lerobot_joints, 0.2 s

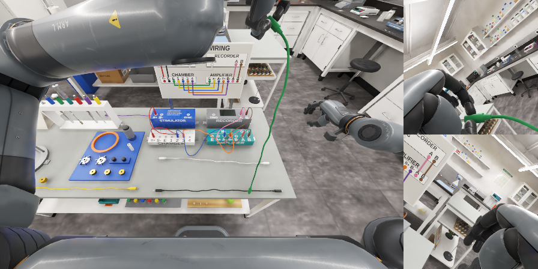R joints 62 121 -97 116 -64 -12 166, 522 -430 268, 48 -1 -88, 88 -1 48, 27, tips 17 25 123, 25 69 125, 6 69 125, -13 40 66. L joints 91 48 -49 131 50 -71 68, 447 -127 587, 44 -38 -81, -60 55 -58, 0, tips 17 -33 108, 25 -54 109, 6 -45 64, -14 -42 56. Torso joints 716. Base. Head 0 52. Camera 126 0 664, 62 0 -79, 0 -100 0
{"right_j1.pos": 62.1, "right_j2.pos": 121.3, "right_j3.pos": -96.6, "right_j4.pos": 116.2, "right_j5.pos": -63.8, "right_j6.pos": -11.7, "right_j7.pos": 166.2, "right_grip.pos": 28, "right_thumb_x.pos": 16.7, "right_thumb_y.pos": 25.1, "right_thumb_z.pos": 123.3, "right_index_x.pos": 25.5, "right_index_y.pos": 68.6, "right_index_z.pos": 124.5, "right_middle_x.pos": 5.6, "right_middle_y.pos": 69.0, "right_middle_z.pos": 124.8, "right_ring_x.pos": -13.1, "right_ring_y.pos": 39.9, "right_ring_z.pos": 66.4, "left_j1.pos": 91.1, "left_j2.pos": 48.4, "left_j3.pos": -48.9, "left_j4.pos": 130.9, "left_j5.pos": 49.5, "left_j6.pos": -71.0, "left_j7.pos": 68.2, "left_grip.pos": 0, "left_thumb_x.pos": 17.2, "left_thumb_y.pos": -33.4, "left_thumb_z.pos": 107.7, "left_index_x.pos": 24.5, "left_index_y.pos": -53.9, "left_index_z.pos": 109.0, "left_middle_x.pos": 5.6, "left_middle_y.pos": -45.1, "left_middle_z.pos": 63.7, "left_ring_x.pos": -13.5, "left_ring_y.pos": -42.4, "left_ring_z.pos": 56.2, "t1.pos": 716.1, "forward.pos": 0.0, "left.pos": 0.0, "turn_left.pos": 0.0, "pan.pos": 0.0, "tilt.pos": 51.9}

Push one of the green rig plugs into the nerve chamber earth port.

{"right_j1.pos": 62.1, "right_j2.pos": 121.4, "right_j3.pos": -96.5, "right_j4.pos": 116.4, "right_j5.pos": -63.5, "right_j6.pos": -11.7, "right_j7.pos": 165.9, "right_grip.pos": 29, "right_thumb_x.pos": 16.0, "right_thumb_y.pos": 25.3, "right_thumb_z.pos": 123.3, "right_index_x.pos": 25.4, "right_index_y.pos": 68.6, "right_index_z.pos": 124.5, "right_middle_x.pos": 5.6, "right_middle_y.pos": 69.8, "right_middle_z.pos": 124.7, "right_ring_x.pos": -13.3, "right_ring_y.pos": 40.7, "right_ring_z.pos": 65.9, "left_j1.pos": 90.9, "left_j2.pos": 43.0, "left_j3.pos": -55.3, "left_j4.pos": 130.2, "left_j5.pos": 43.3, "left_j6.pos": -72.8, "left_j7.pos": 72.9, "left_grip.pos": 1, "left_thumb_x.pos": 20.7, "left_thumb_y.pos": -43.8, "left_thumb_z.pos": 103.4, "left_index_x.pos": 23.6, "left_index_y.pos": -42.9, "left_index_z.pos": 101.2, "left_middle_x.pos": 5.6, "left_middle_y.pos": -44.8, "left_middle_z.pos": 64.4, "left_ring_x.pos": -13.3, "left_ring_y.pos": -41.6, "left_ring_z.pos": 56.8, "t1.pos": 715.8, "forward.pos": -0.1, "left.pos": 0.0, "turn_left.pos": 0.0, "pan.pos": 0.0, "tilt.pos": 51.9}
